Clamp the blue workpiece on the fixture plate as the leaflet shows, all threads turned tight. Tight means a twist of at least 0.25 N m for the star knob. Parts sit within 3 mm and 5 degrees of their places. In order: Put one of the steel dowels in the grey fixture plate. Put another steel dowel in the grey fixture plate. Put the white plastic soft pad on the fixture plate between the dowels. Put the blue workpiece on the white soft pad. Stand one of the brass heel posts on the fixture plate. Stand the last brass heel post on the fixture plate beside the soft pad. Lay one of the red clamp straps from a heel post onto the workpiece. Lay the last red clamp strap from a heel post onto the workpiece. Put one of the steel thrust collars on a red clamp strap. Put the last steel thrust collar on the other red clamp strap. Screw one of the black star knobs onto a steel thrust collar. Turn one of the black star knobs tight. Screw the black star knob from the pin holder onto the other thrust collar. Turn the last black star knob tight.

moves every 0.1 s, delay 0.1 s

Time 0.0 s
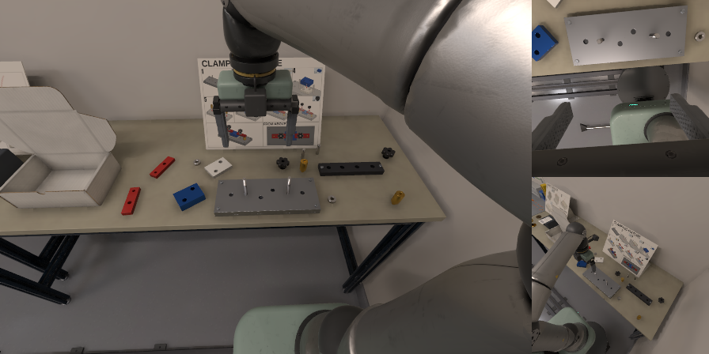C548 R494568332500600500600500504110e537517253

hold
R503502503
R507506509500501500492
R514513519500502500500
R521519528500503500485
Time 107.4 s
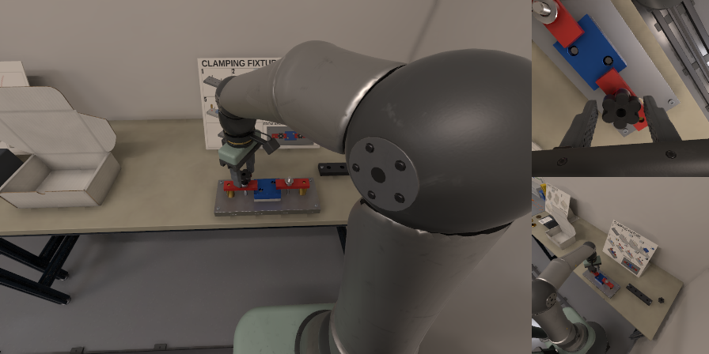C548 R484611347500600500458500409051e523519273

R500500500500448500500
R500500500500447500500
R500500500500447500500
R500500500500448500500
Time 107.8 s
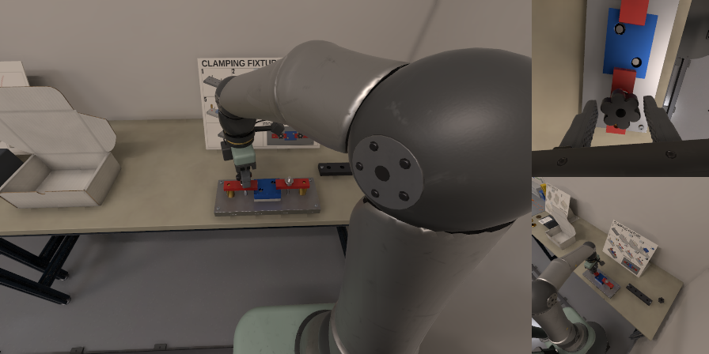C548 R484611347500600500536500407051e524519273

R500500500500448500500
R500500500500447500500
R500500500500447500500
R500500500500448500500
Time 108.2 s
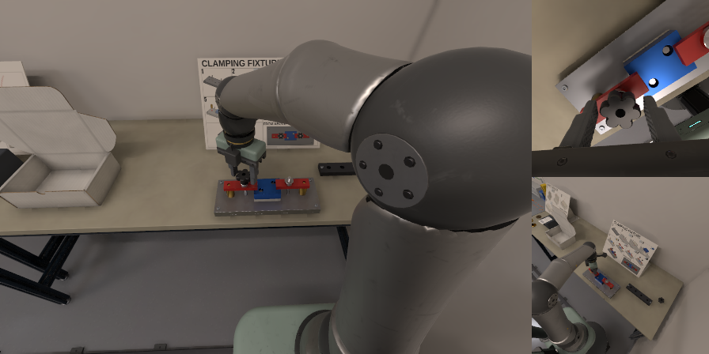C548 R483611347500600500592500462051e524519274

R500500500500448500500
R500500500500448499500
R500500500500447499500
R500500500500447500500
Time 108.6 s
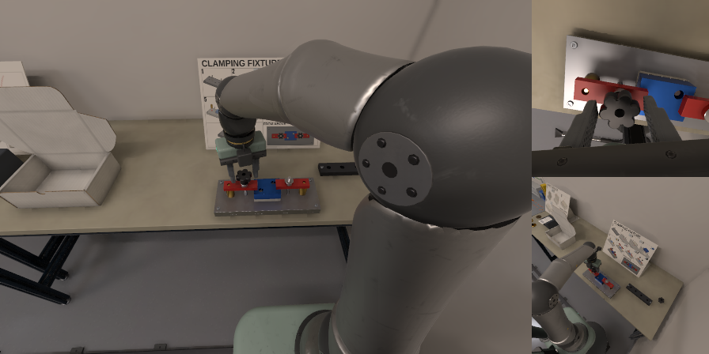C548 R484611347500600500595500530051e525519274

R500500500500448500500
R500500500500448500500e498500499
R500500500500448500500
R499500500500448500500
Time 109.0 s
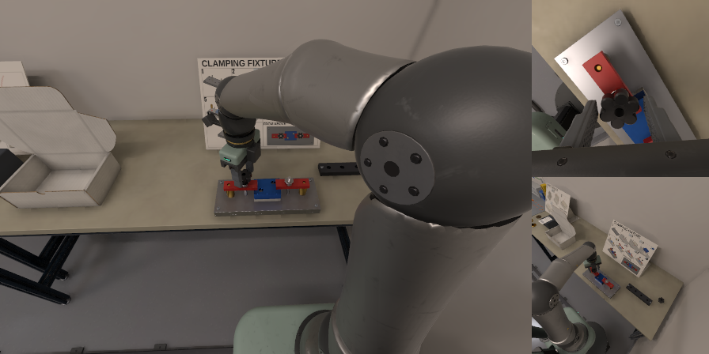C548 R484611347500600500544500590051e525519274

R500500500500448500500
R500500500500447500500
R500500500500447500500
R500500500500448500500
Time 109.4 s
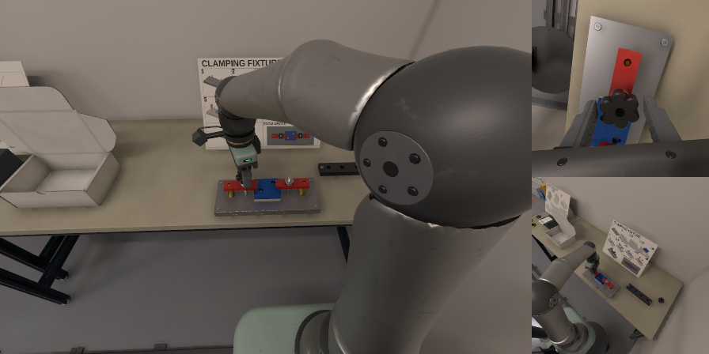C548 R483611347500600500456500590051e525519274

R500500500500448500500
R501500500500447500500
R500500500500459500500
R500500500501481500500
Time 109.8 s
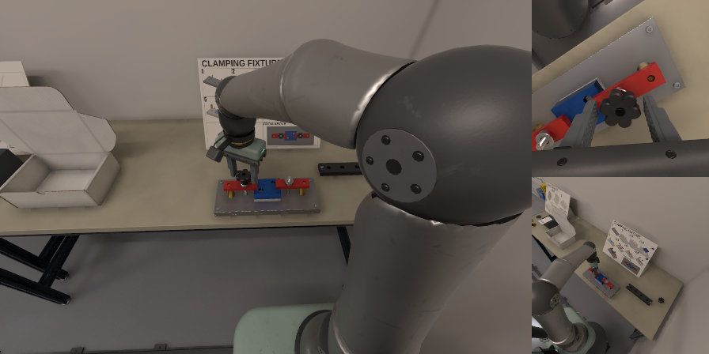C548 R483611347500600500405500531051e525519274

hold
hold
R500500500500501500478
hold
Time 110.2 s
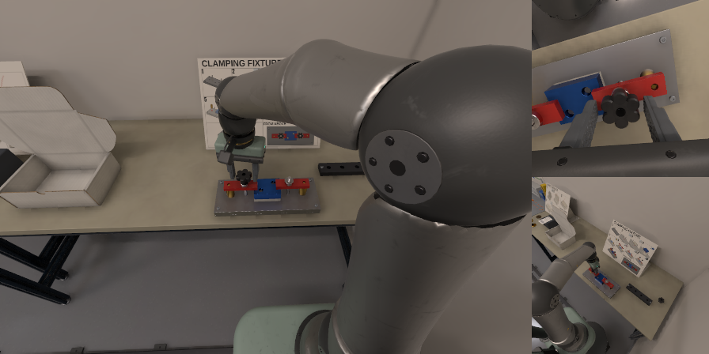C548 R484611347500600501401500514051e526519274

hold
hold
R500500500500512500500
R500500500500533500500
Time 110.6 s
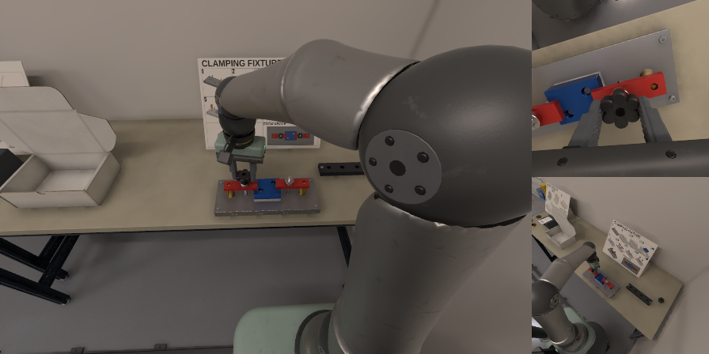C548 R483611347500600501401500515039e526519274

R500500500500547500500
R500500500500552500500
R500500500500553501500
R500500500500552501500
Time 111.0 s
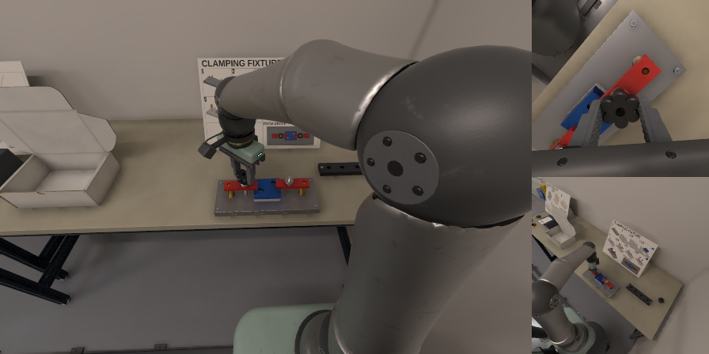C548 R484611347500600501429500570039e525519274

R500500500500552501500
R500500500500552501500
R500500500500553501500
R500500500500553501500
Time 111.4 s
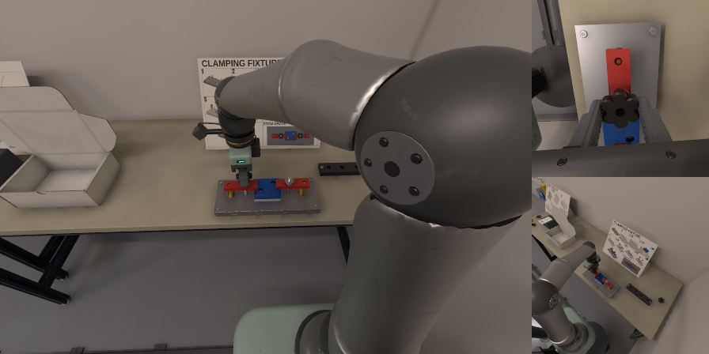C548 R484611347501600500501500600039e525519274

R500500500500552501500
R500500501500552501500
R500500501500553500500
R500500501501553500500
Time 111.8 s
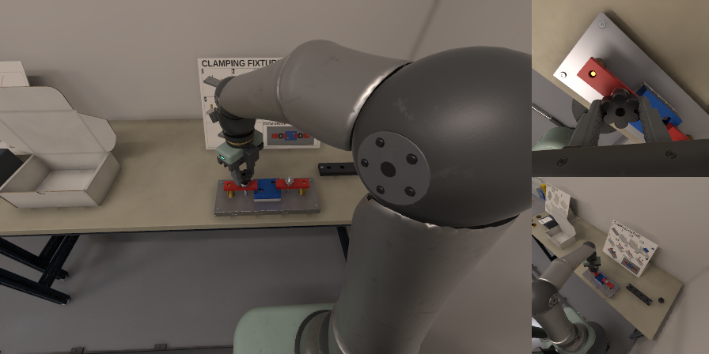C548 R484611347501600500573500569039e525519274

R500500501501552500500
R500500501501552500500
R500500501501552500500
R500500501501552500500
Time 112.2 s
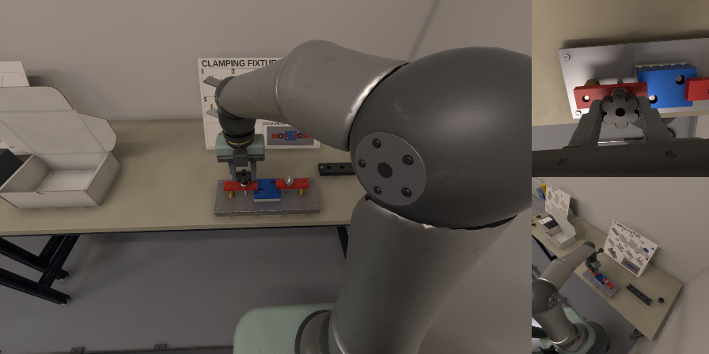C548 R483611347500600499600500495039e524519274

R500500501500553500500
R500500501500553500500
R501500501500552500500
R501500501500552500500
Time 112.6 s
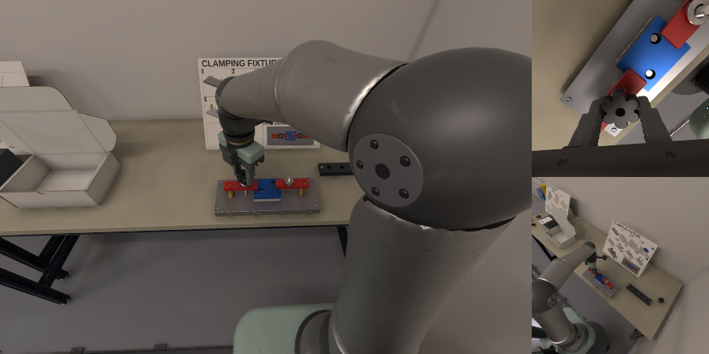C548 R483611347500600499573500431039e524519274

R501500501500547500500
R501500500500537500500
R501500500500530500500
R501500500500528500500
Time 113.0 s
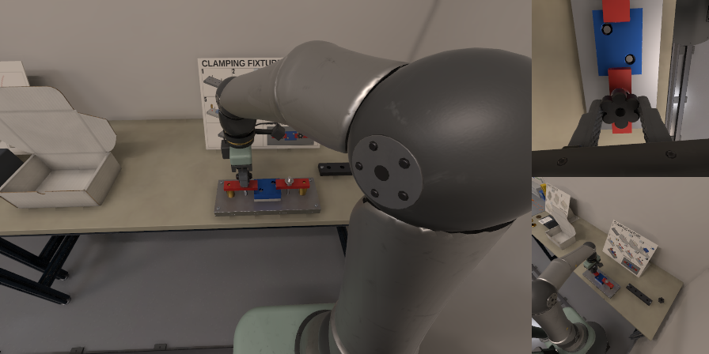C548 R483611347499600500503500400039e524519273

R501500500500528499500
R501500500500528499500
R501500500500522500500
R501500500500511500500
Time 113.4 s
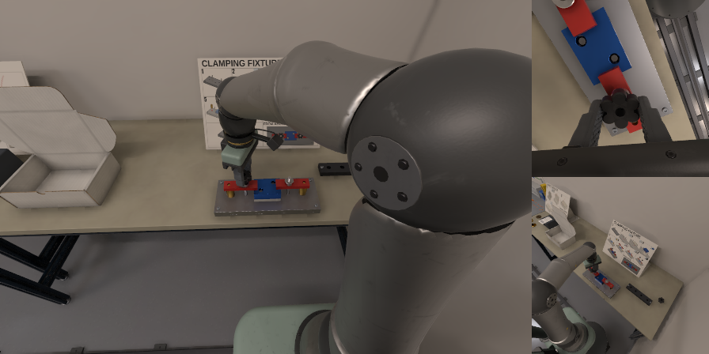C548 R483611347499600500468500405039e524519273

hold
hold
R501500500500502499513
hold
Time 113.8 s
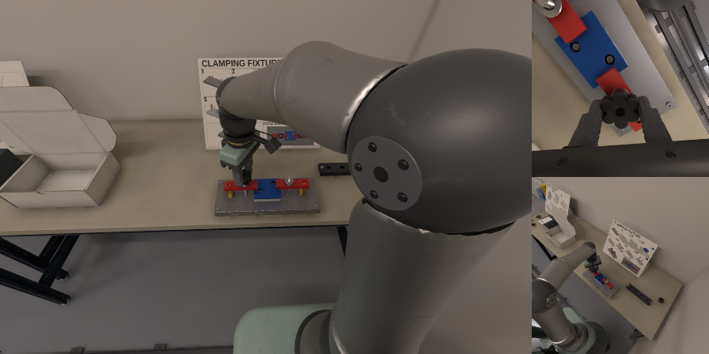C548 R483611347499600500456500410039e524519273

hold
hold
hold
hold
R499492500
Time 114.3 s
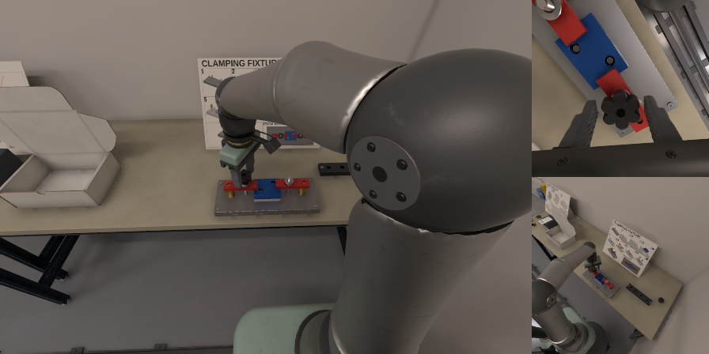C548 R484611347500600500454500411052e523519273

R500482500500499500500
R506469502500494500500
R514461505500487500500
R528467511500480500500
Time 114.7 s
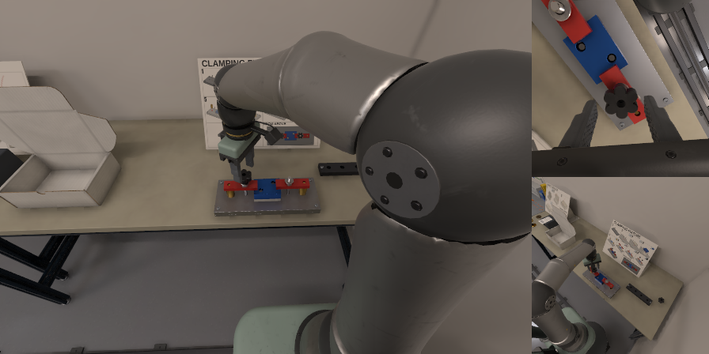C548 R484603348500600500458500409052e525519271

R541480516500475500500
R548494518499473500500
R550503519500472500500
R550509520500472500500
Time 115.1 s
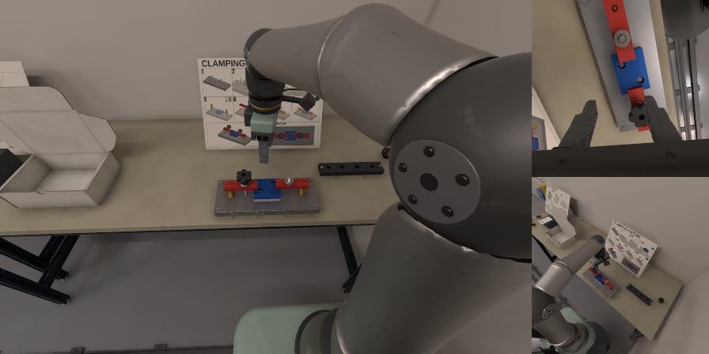C548 R498593353500600500487500401052e529518270

R551511519500472500506
R550512519500471499500e498502515
R550512519500471499500e497503518
R550511520500472500500e499505520
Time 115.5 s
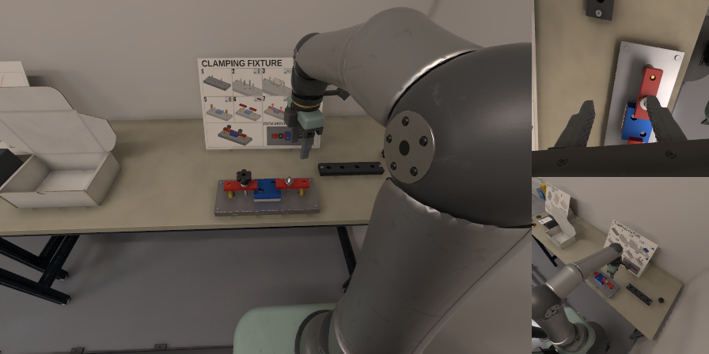C548 R523598362500600499535500406058e529519275

R552511520500472500500
R550511519501471500500
R550511519501472500500
R551511519500472499500
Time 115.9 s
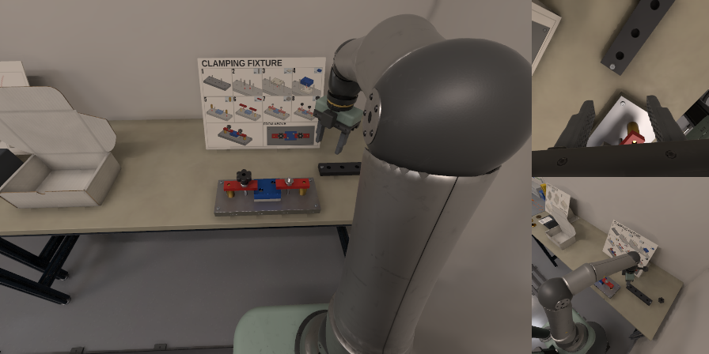C548 R546603371499600500571500430058e530521285

R550512519500472499506
R549512519501472500500
R550511519501471500500
R550511519500471499500
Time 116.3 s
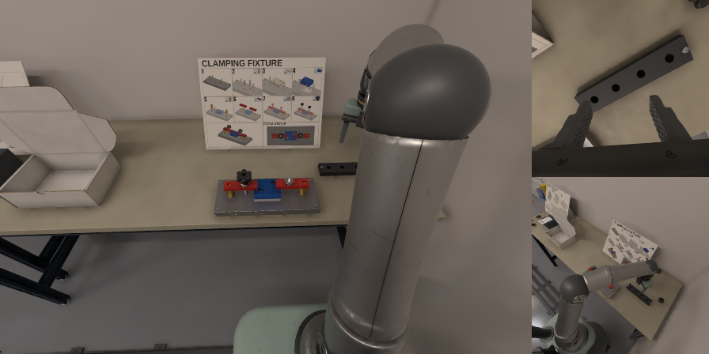C548 R568608380500600500594500465064e536527298

R551511519500472499500
R550512520501472500500
R549513519501472500500
R543515516500475499500
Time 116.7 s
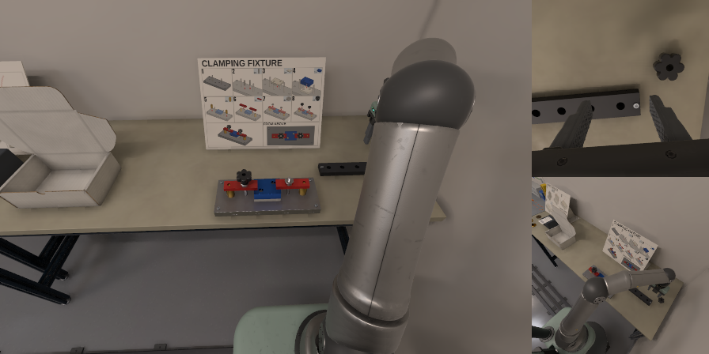C548 R590613388500600500600500509064e547535311

R534515513500480499500
R520514508501487500500
R508513503501494500500
hold
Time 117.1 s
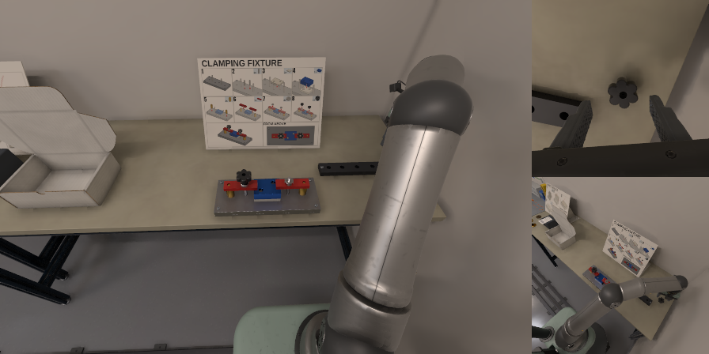C548 R605619394500600500592500538064e558544319

R499502500
R500500500
hold
R500501500500500500494
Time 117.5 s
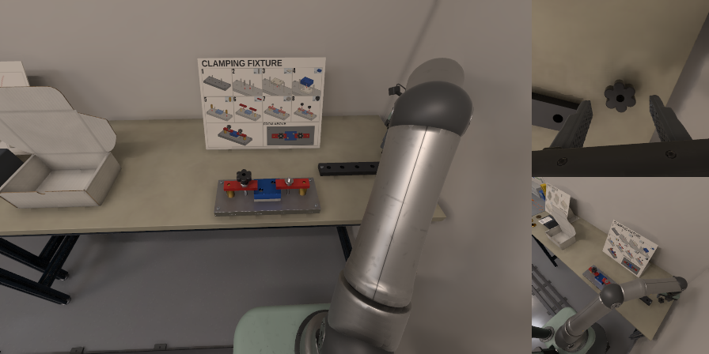C548 R606621394500600500592500540064e558544319

R500504499
R500508499500499500494
R500515499
R500520499
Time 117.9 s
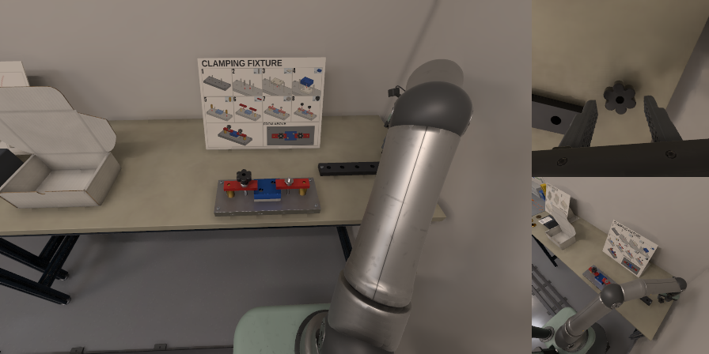C548 R606623394500600500592500540052e558545319

R500517500
R500511500
R500506499
hold
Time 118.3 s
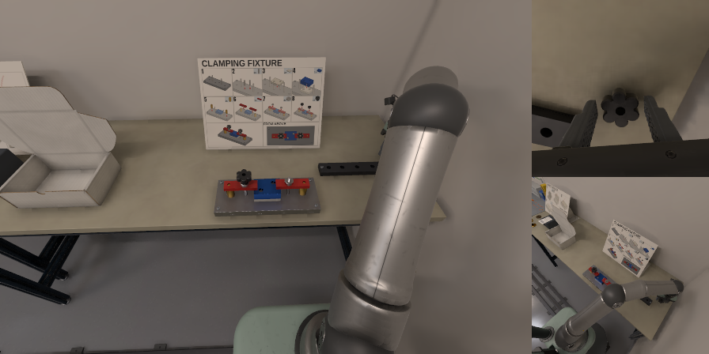C548 R606630394500600500591500541052e559546321

hold
R500500501500499500478
hold
R500500500
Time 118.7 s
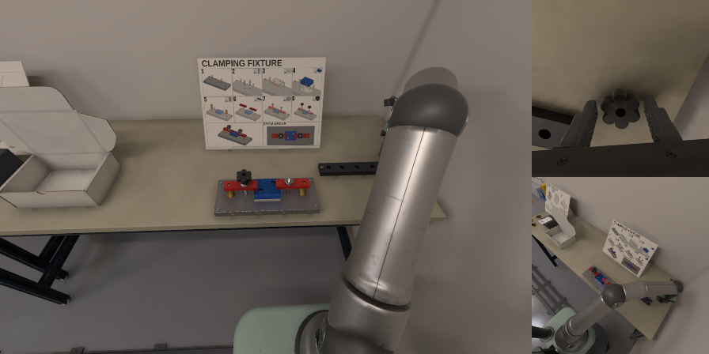C548 R606631393500600500591500541052e559546321

hold
hold
hold
R500492500
R499485499
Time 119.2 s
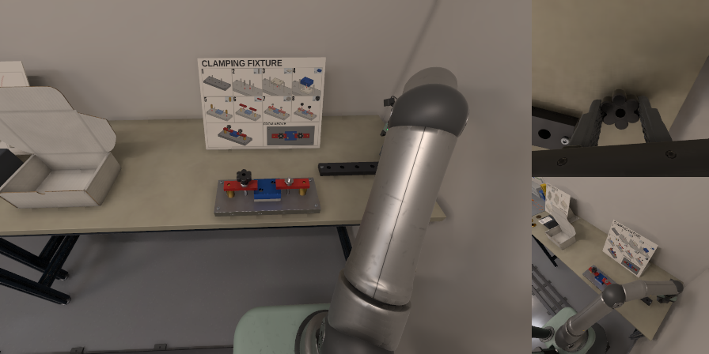C548 R605631393500600500591500541039e559546321

R492482496500494500500
R483482492500486500500
R470483485500478500500
R460485481500471500500
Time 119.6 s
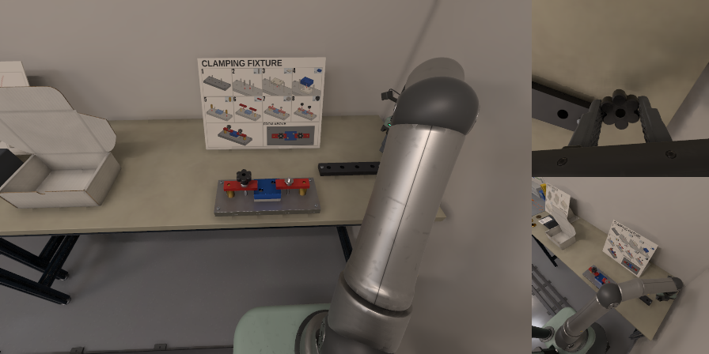C548 R600623391500600500584500554039e556542317

R456486478499467500500
R456487478499467500500
R455488478500467500500
R455488478500467500500
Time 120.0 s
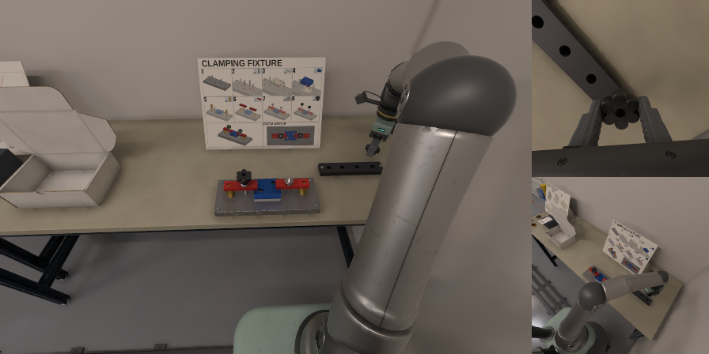C548 R583617382500600500554500584039e549531303

R455488478499467500500
R455489478499468500500
R456489478500468501500
R455488478500467501500
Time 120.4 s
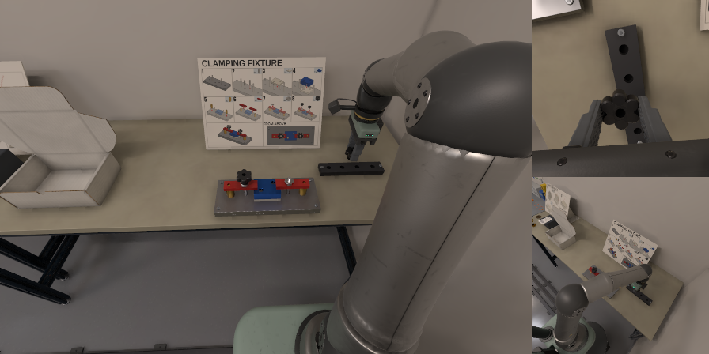C548 R563612373501600500505500600039e542523290

R455488479499467500500
R455488478499468500500
R456488478500468500500
R455488478500467500500
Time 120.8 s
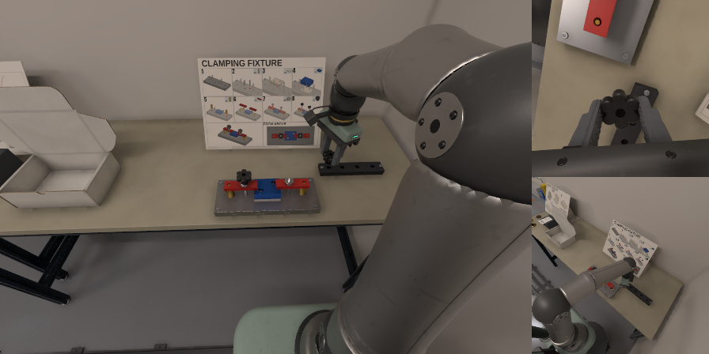C548 R541607362500600500451500587039e537519277

R455489478499467501500
R456491478499468501500
R461494481500471500500
R467499484500477500500
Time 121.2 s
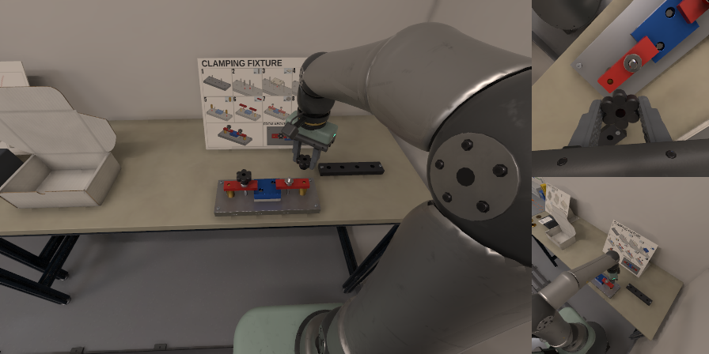C548 R522602352500600500415500553039e534518267

R480505491500486501500
R493509496500494501500
R499507499
R500502500500499500500
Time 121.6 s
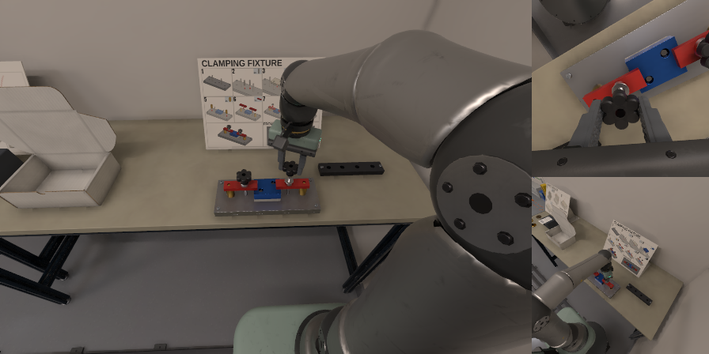C548 R514604348500600500407500536039e533517264

hold
hold
R500503500
R500506500
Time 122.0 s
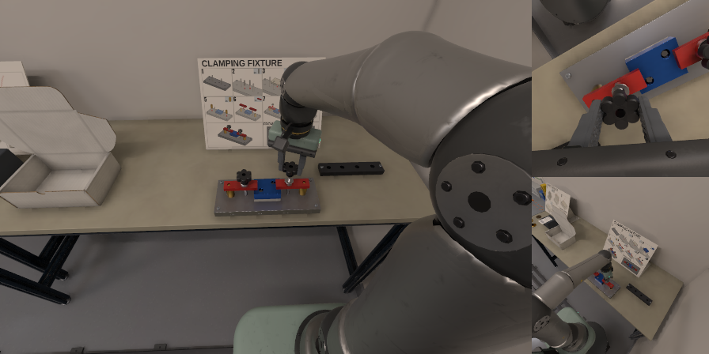C548 R514605348500600500406500535039e533517264

R500508500
R500509500
R500509500
R500507500
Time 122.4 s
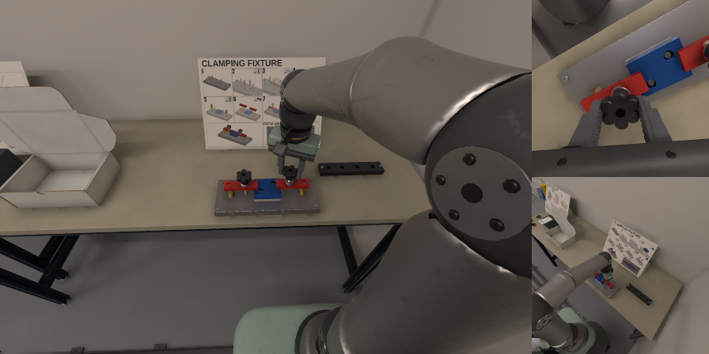C548 R514608348500600500406500535039e533517265

R500504500
R500502500
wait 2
R500502500500523500500
R500502500500546500500
